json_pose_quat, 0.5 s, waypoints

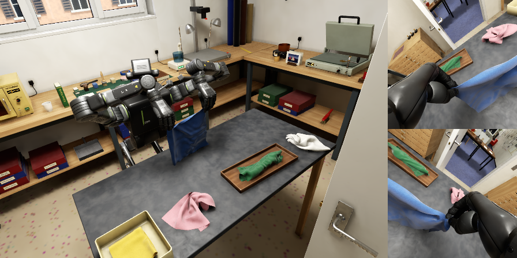R 467 -70 246, -1 5 -100, 100 0 -1, 0, tips 12 46 122, 23 52 125, 3 55 127, -13 47 122, -27 49 109. L 468 146 256, -1 -5 -100, -100 1 1, 0, tips 16 -44 124, 22 -52 126, 5 -45 125, -13 -47 122, -28 -49 110. Base. Camera 1313 -498 823, -70 47 -54, 59 80 -8
{"right": {"position": [0.467, -0.070, 0.246], "rotation": [0.022, -0.708, -0.705, -0.017], "gripper": 0.000, "thumb": [0.012, 0.046, 0.122], "index": [0.023, 0.052, 0.125], "middle": [0.003, 0.055, 0.127], "ring": [-0.013, 0.047, 0.122], "little": [-0.027, 0.049, 0.109]}, "left": {"position": [0.468, 0.146, 0.256], "rotation": [0.021, 0.705, -0.709, 0.014], "gripper": 0.000, "thumb": [0.016, -0.044, 0.124], "index": [0.022, -0.052, 0.126], "middle": [0.005, -0.045, 0.125], "ring": [-0.013, -0.047, 0.122], "little": [-0.028, -0.049, 0.110]}, "base": [0.000, 0.000, 0.000]}

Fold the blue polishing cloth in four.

{"right": {"position": [0.507, -0.071, 0.218], "rotation": [0.035, -0.711, -0.702, -0.003], "thumb": [0.019, 0.072, 0.107], "index": [0.019, 0.035, 0.117], "middle": [0.005, 0.042, 0.120], "ring": [-0.013, 0.048, 0.122], "little": [-0.027, 0.050, 0.109]}, "left": {"position": [0.508, 0.146, 0.229], "rotation": [0.032, 0.705, -0.708, 0.002], "thumb": [0.020, -0.077, 0.105], "index": [0.019, -0.030, 0.116], "middle": [0.005, -0.037, 0.120]}}
